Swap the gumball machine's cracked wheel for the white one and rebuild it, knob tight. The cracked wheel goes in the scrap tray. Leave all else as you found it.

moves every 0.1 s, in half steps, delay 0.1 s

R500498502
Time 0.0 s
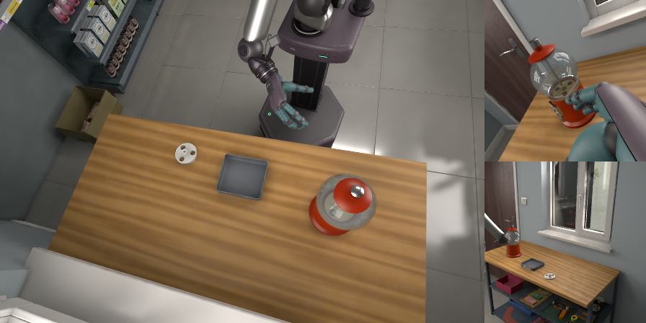C569 R524671351586546479476502403096t515488623i521606624m504606625r487607622l472604602e518580430

R500496502
R500486502e500488500
R501472502e500472500
R501458502e500458500
R501446504e503452503
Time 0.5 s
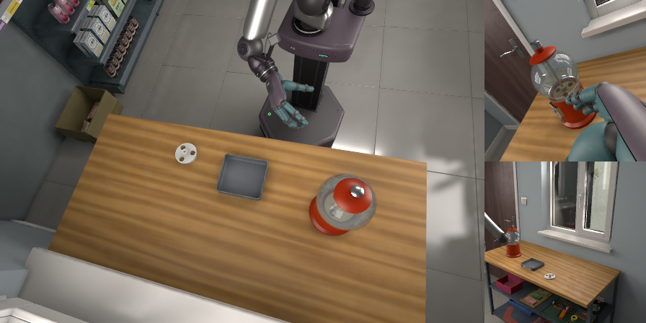C569 R524669351586546479476502403096t515488623i521606624m504606625r487607622l472604602e518578430

R499438504e506448508
R500442502e505448505
R500448502e500452500
R500452502e499452498
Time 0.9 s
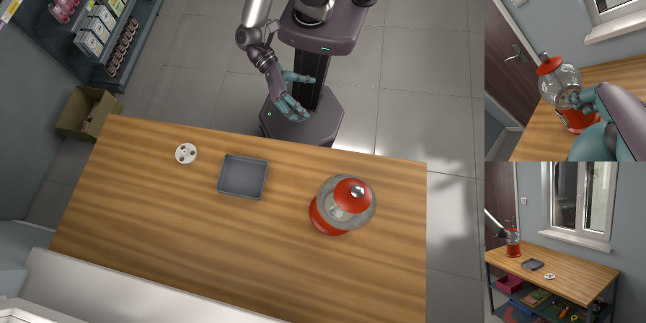C569 R524659351586546479476502403096t515488623i521606624m504606625r487607622l472604602e519569431

R500452502e498452500
R500450502e500452500
R501450502e500452500
R501450504e500452500
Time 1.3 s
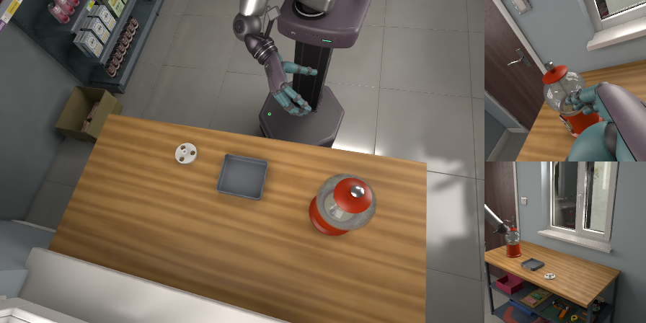C569 R524650351586546479476502403096t515488623i521606624m504606625r487607622l472604602e519560431

R501450504e500452500
R500452502e499452498
R500452502e499452498
R500452502e499452498
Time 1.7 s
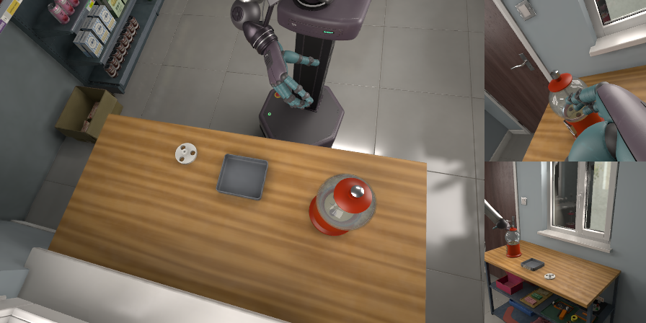C569 R524641351586546479476502403096t515488623i521606624m504606625r487607622l472604602e519551431

R500456502e497452497
R500466502e492458492
R499480504e492472492
hold
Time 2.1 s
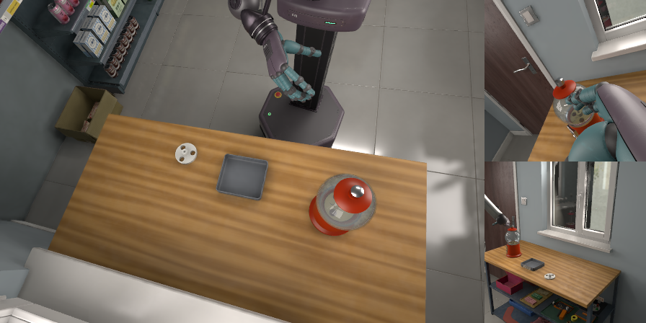C569 R524633351586546479476502403096t515488623i521606624m504606625r487607622l472604602e519542430

hold
hold
hold
Ri499500500m500490500r500497501
Ri497500500m500466493r500476499l501488505
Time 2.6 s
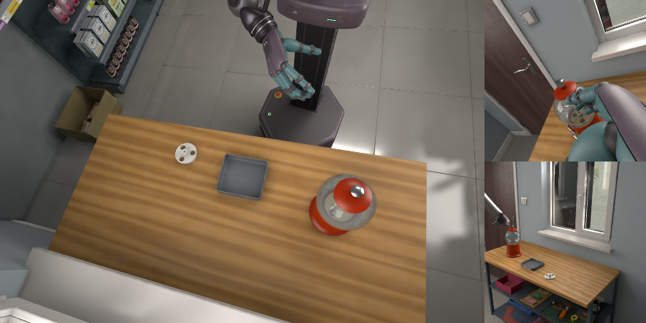C569 R524632351586546479476502403096t515488623i521606624m504606625r487607622l472604602e518540430

Ri495500500m501446471r501442481l504457504
R501498502i495500500m502453457r502442455l507438480
Rm501476463r502465452l505453456
Rr501491470l502481458
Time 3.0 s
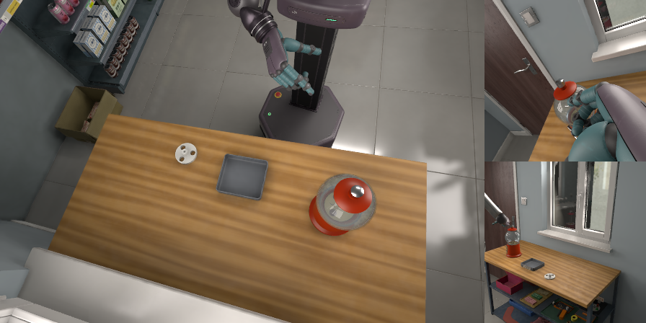C569 R524632351586546479476502403075t515488623i516605624m505551597r489548600l476558604e518540430

Rm501498493r501499490l501499480
R500498502m501499495l500501493
Rr500500498l500501497
Rt500501501i500498501m500500498r500501496l500500497
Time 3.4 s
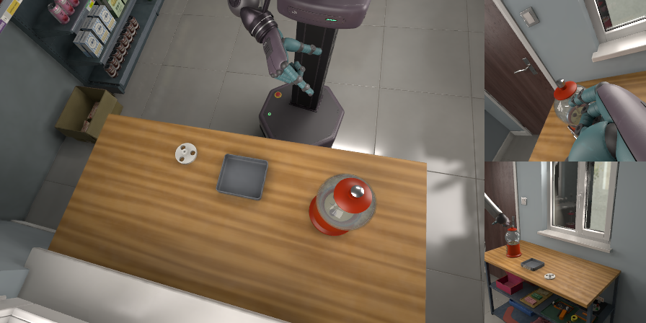C569 R524632351586546479476502403072t515488623i515605624m506543576r490539571l479539562e518540430

R500490492494502499500t500512502i500483502r500501496
R502474476486504499500t500512501
R502454451478508499500t500513501i500488500r500500499
R503436431469512499500i500491499
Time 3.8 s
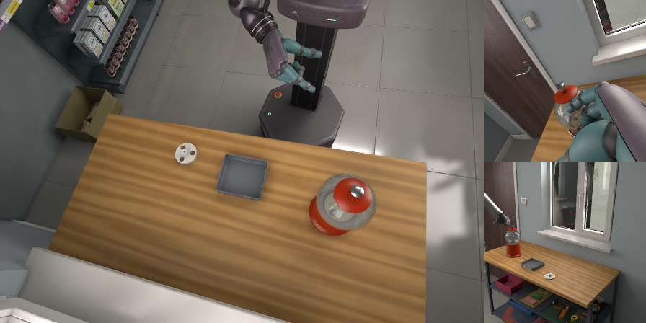C569 R524630349586545477475499403056t515496624i515591626m506543574r490540566l478539559e518540430

R501426422464514497500i500489500
R501422422460514496500t500503498i500494500
R497424427458516496500t500508499i500495500
R495426435456516493500t500510500i500497500
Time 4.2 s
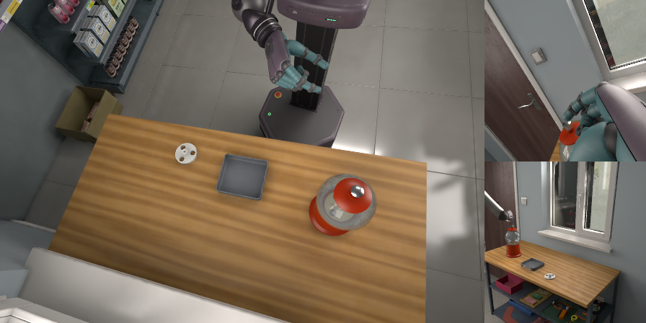C569 R525618334584537462467479408042t515505625i515579625m506543574r490540566l478539559e518541428

R492428440456516493500t500501500i500499500
R489426444458516494500t500510499i501487498m500500498r500500499l500500499
R486426447460520496500t500503500i500499500m500501500r500499500l501500500
R485426451460522494500t500504500m500500501r499500500
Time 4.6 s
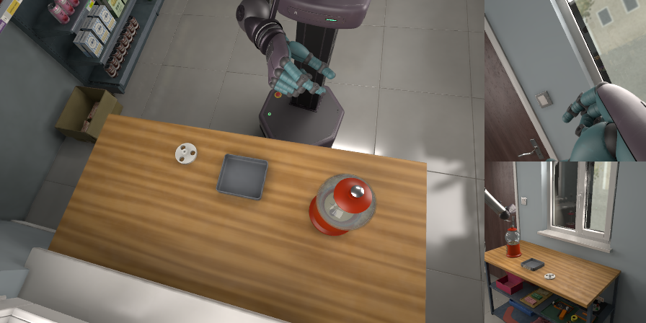C569 R523604321581522445458457420031t515513624i515574625m506543574r490540566l478539559e516542424

R482428454463524493500t500501500m500500501r500500501l500500501
R478428455463524493500
R475432459465526493500
R472438464467530492500r500500499
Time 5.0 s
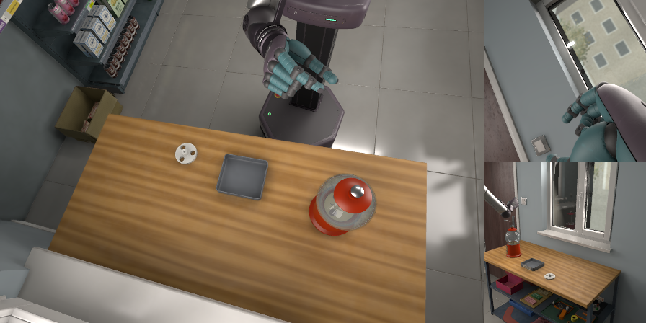C569 R520590311573504431446441440027t515517624i515576625m506544574r490540567l478539560e515544421

R468442470469532490500
R465442473470532488500
R463446476472534489500
R462454478476536488500
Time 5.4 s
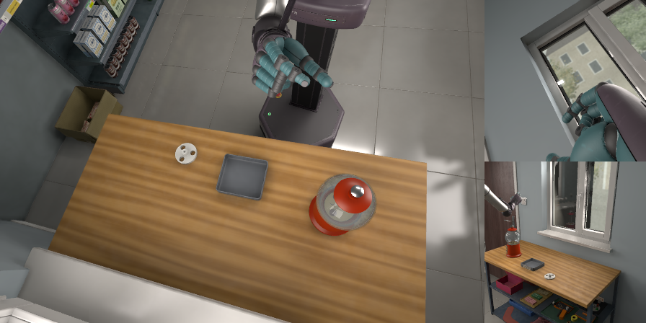C569 R513578304558486420434434464027t515518624i515576625m506544574r490540566l478539560e515546416

R461462482479538486500
R458466486481538485500
R455472489483538484500
R457478491486538482500
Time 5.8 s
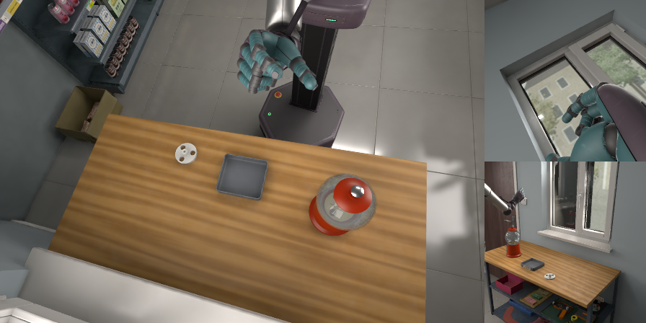C569 R505570300536470412423437490027t515518624i515576625m506544574r490540566l478539560e515548412

R458486494490540481500
R460492496493540480500
R457500500495540480500
R459506500497538479500
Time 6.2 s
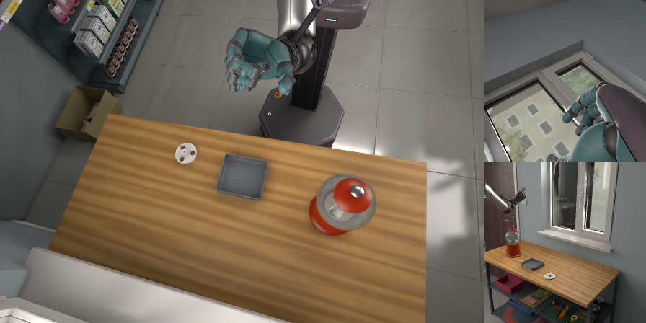C569 R496566298510461409417446514027t515518624i515576625m506544574r490540566l478539560e515550408

R461512501501538478500
R462516503506538477500
R466522504506536475500
R470528505509536473500
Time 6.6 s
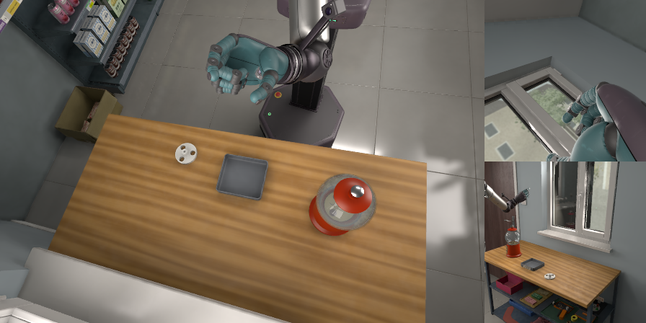C569 R488569297482462409416458535027t515518624i515576625m506544574r490540566l478539560e515552405

R473530508510532476500
R480532507512528478500
R484528508511520482500
R488520507508514485500
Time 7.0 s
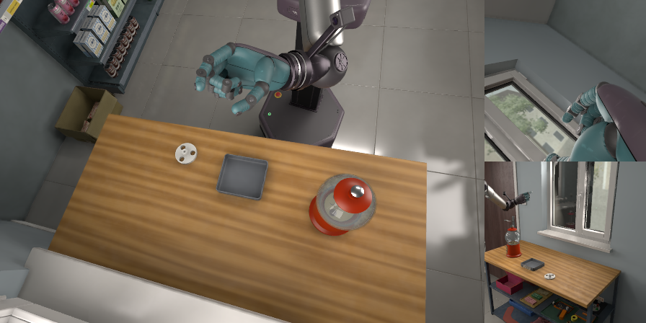C569 R482575298458472414419468550027t515518624i515576625m506544574r490540566l478539560e516554402

R490512506504508491500
hold
hold
hold
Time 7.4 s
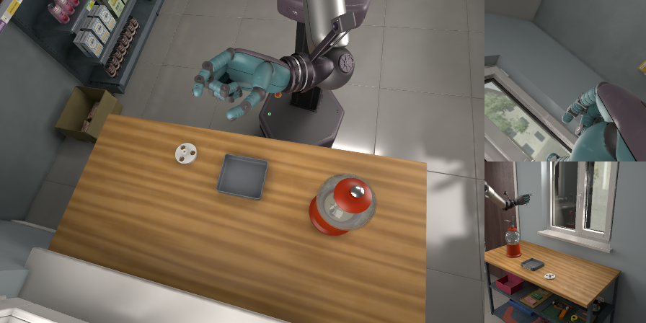C569 R480578298451478416421471554027t515518624i515576625m506544574r490540566l478539560e516555401

hold
hold
R499496506
R496496507
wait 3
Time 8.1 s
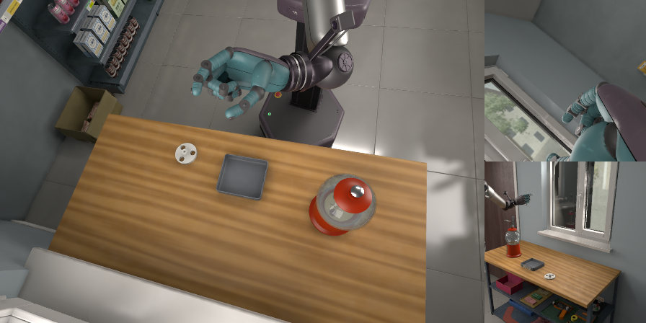C569 R480578299451478416421471554027t515518624i515576625m506544574r490540566l478539560e516554401

hold
R499500504500502498500
R497508505503506495500
R494522507507514487500
R494538509514520479500
R495558511520526470500
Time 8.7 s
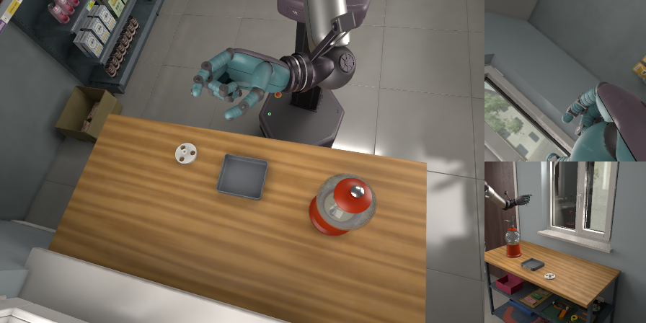C569 R479580299447482417422473556027t515518624i515576625m506544574r490540566l478539560e516555401

R501576515528532462500
R510594519536534453500
R525610523544532445500e491530471
R542622529553530437500
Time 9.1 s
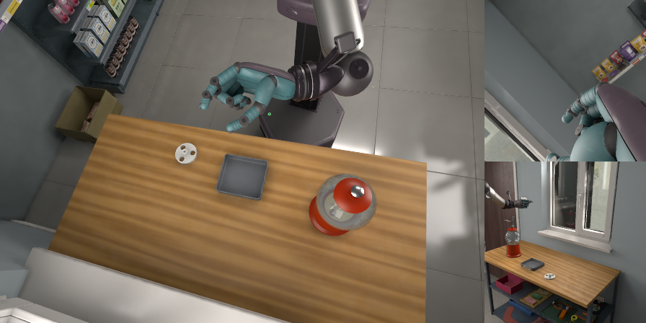C569 R479594301431508428428480566027t515518624i515576625m506544574r490540566l478539560e516558396

R562628534560524430500
R584626537564518425500
R602616539564510423500
R613602542562504423500e499532469
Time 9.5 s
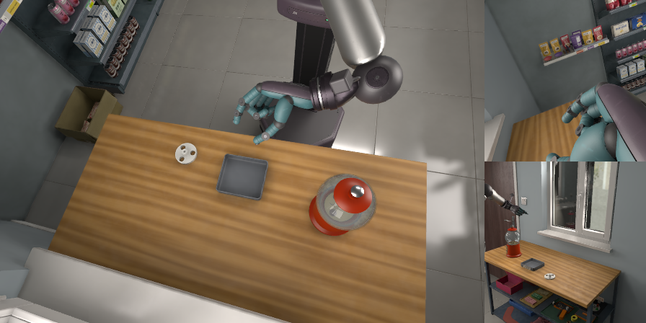C569 R490619308436560452432484571027t515518624i515576625m506544574r490540566l478539560e514564391

R619584542559498426500e503530472
R616564541552494430500e502528476
R604544536544492439500e501524480
R585528531535492449500e500520484
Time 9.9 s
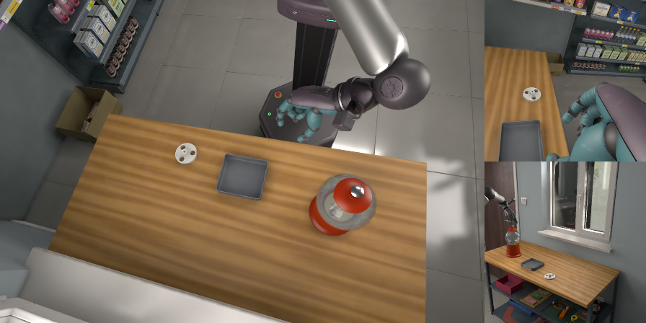C569 R513637316473595482426491567027t515518624i515576625m506544574r490540566l478539560e514569386

R562516524526492463500
R537508515514494477500
R517502508
R503498505501500496500
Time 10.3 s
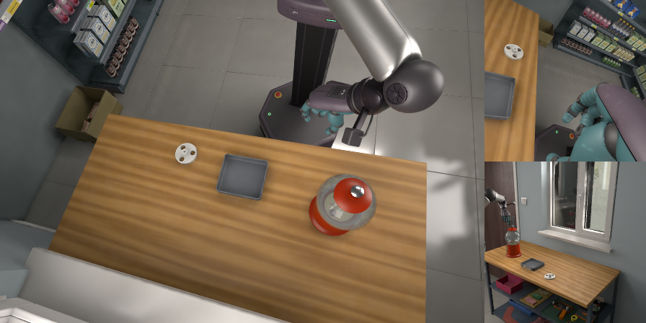C569 R527642321498600499421499562027t515518624i515576625m506544574r490540566l478539560e514572384

hold
hold
B501500501
B509501506
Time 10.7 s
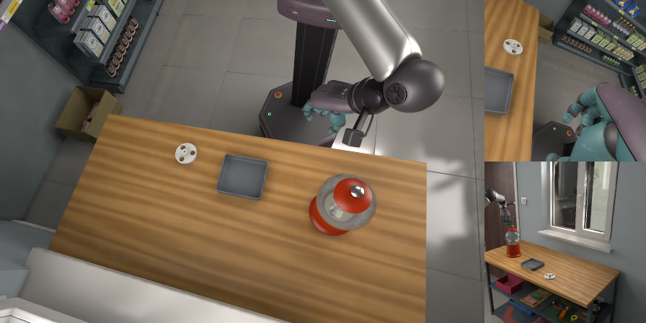C569 R527642321500600500421500562027t515518624i515576625m506544574r490540566l478539560e514572384

B521502515
B535504525
B545505532
B551506535
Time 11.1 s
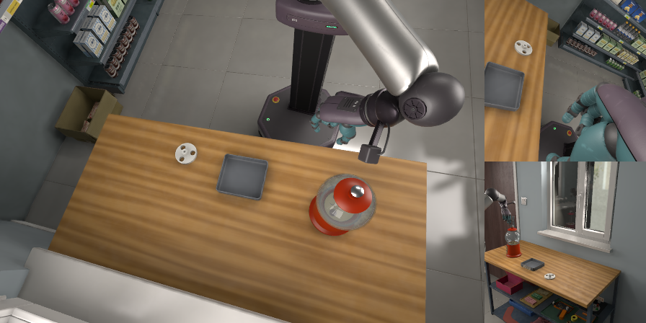C569 R532642310500600500418500557027t515518624i515576625m506544574r490540566l478539560e515572375

B551506536
R499498504 B547506534
B539505528
B527503520
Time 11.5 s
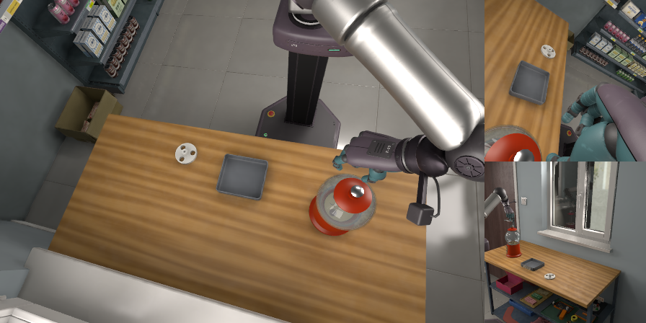C569 R543642288500600500413500548027t515518624i515576625m506544574r490540566l478539560e519572351

B514501510
hold
hold
hold
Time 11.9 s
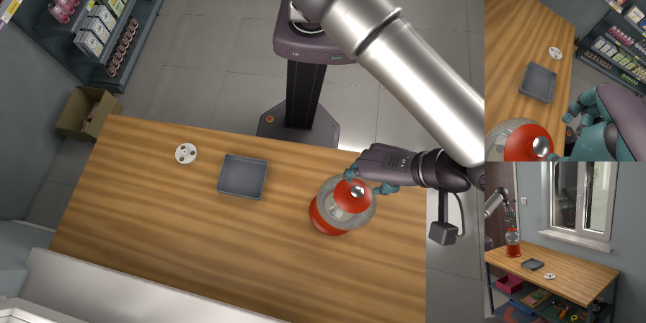C569 R546642283500600500411500546027t515518624i515576625m506544574r490540566l478539560e520572343

hold
hold
hold
hold
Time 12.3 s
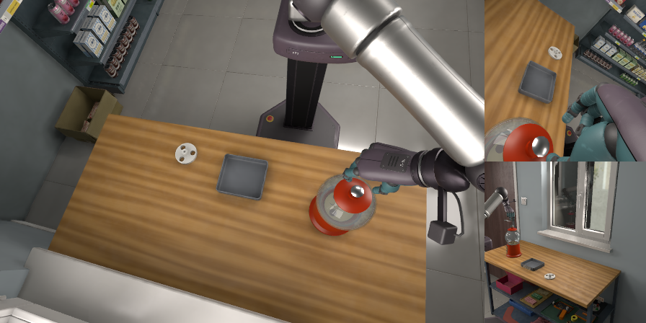C569 R546642283500600500411500546027t515518624i515576625m506544574r490540566l478539560e521572343

Rt500501500i500499500
R500512502t500504500i500496500
R500532502t500510499i501490499m500500497r500501498l501501498
R501552502t499500500i500501500m499500500r500500501l501500500
R501560502i500503500m500500501r500500501
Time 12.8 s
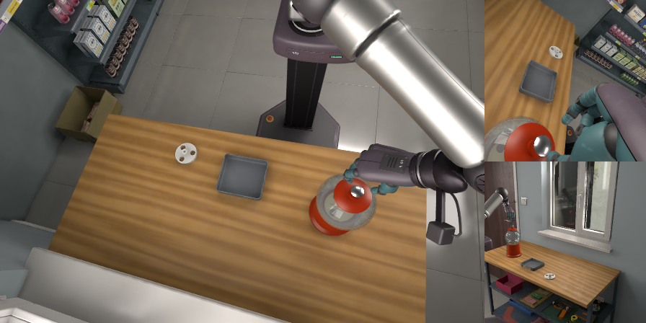C569 R546644283500600500411500546020t515522624i515571625m506544573r490540565l479539559e521573342

R501556502l500500501
R500548502t500500501i499499500
R500532502t501512500i500489500
R499518504t500512500i500489500
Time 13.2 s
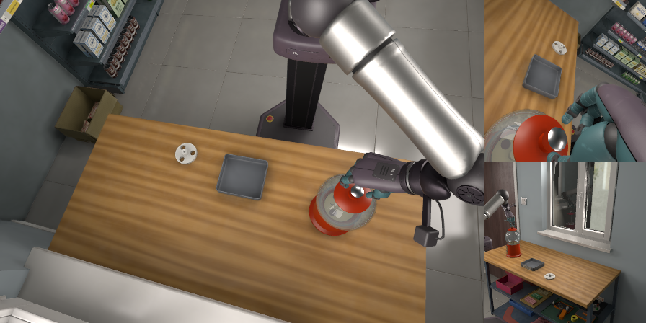C569 R546655283500600500411500546024t515519624i515574625m506543574r490540566l479539560e521577339

R499506504t501507499i501495499m500500499r500500499
Rt501514496i502488496m500500497r500500497l500500498
Rt503526491i504477491
Rt503531487i504472488m500500497r500500497l501500497
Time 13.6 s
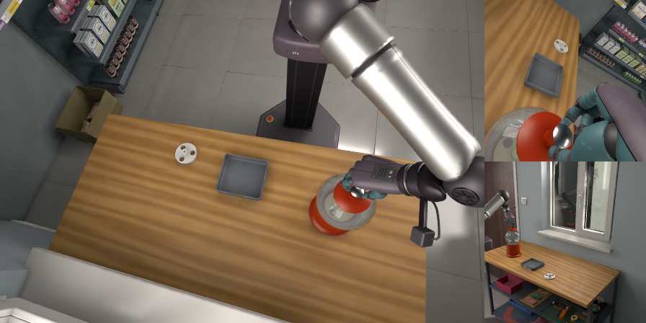C569 R547657283500600500411500546012t515527624i516566625m507544573r490540565l479539559e521578338

Rt503530488m500500497r500500497
Rt503531488i501471488m500500497r500500497l501501498
Ri498472488m500500497r500500497l500500498
Ri497473488m500500497r500500497l500500498
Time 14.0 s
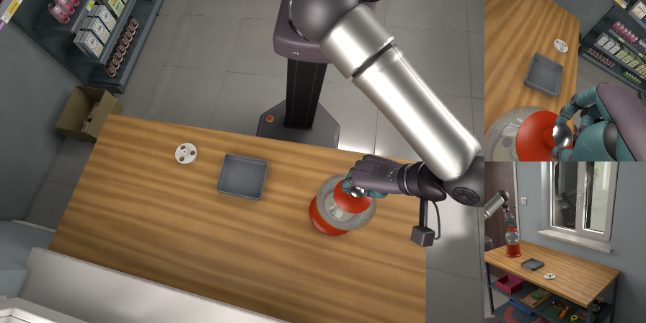C569 R547657283500600500411500546009t511529624i523563625m507544569r490540561l479540556e521578338

hold
Rm500500497r500501498l500501498
R497498505500480500500
R497498505500452500500
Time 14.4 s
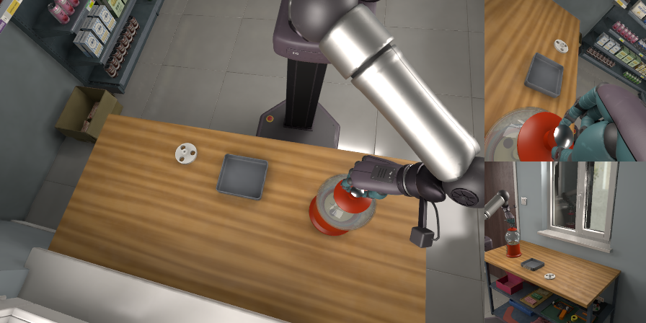C569 R547657283500600500411500546011t512528624i516564625m507544566r490540558l479540553e520578338

R497498505500428500500m500501498r499501498l500501498
R497498503500416500500
R497500503500412500500
R497500503500412500500r500502499
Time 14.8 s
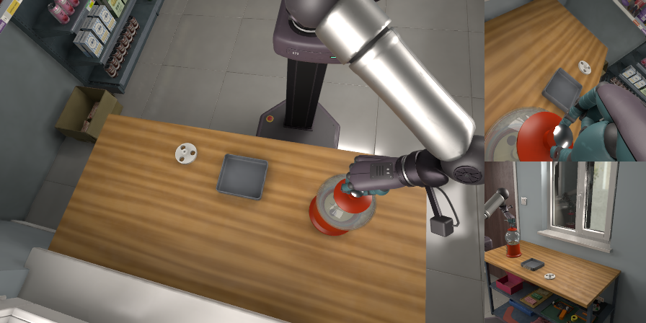C569 R547657283501600500401501510011t514528624i516564625m507545563r490541556l478541551e517573343

R497498503500408502500
R497498503500398502500
R497498503500392500500
R497498505500388500500
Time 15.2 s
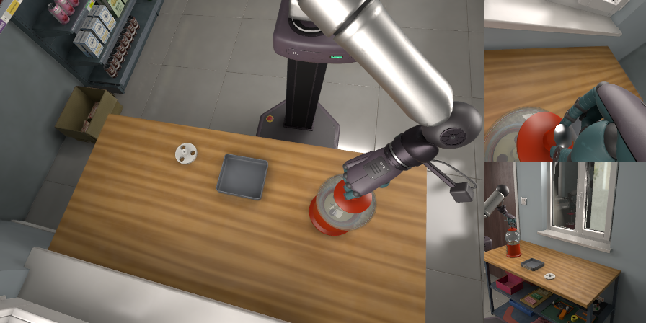C569 R547657283500600500411500454011t514528624i516564625m507545563r490543556l478541551e510566350

R497500505498386500500
R499500506498386500500
R499500506498388500500
R497498505498414500500
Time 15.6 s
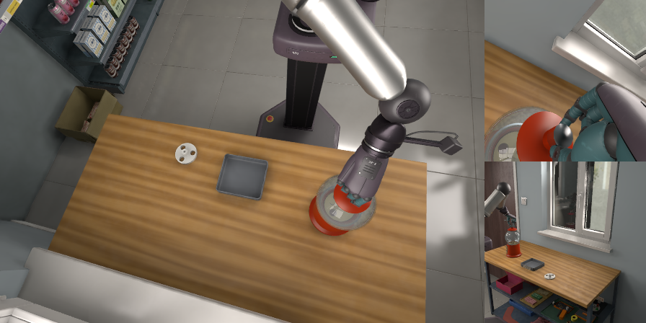C569 R547657283500600501463501407011t515529624i516565625m507545563r490543556l478541551e497561361

R497498505498452500500
hold
hold
hold
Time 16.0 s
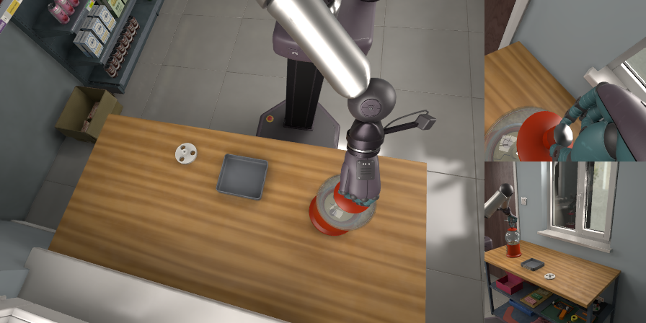C569 R547657283500600500500500400011t515529624i516565625m507545563r490543556l478541551e488563366

R499500504500504500500t502521493i503480493
R499500504500514500500t500505499i500495499
R499502504500550500500t500498500i500501500e540490479
R499502504500590500500t500496500i500503500
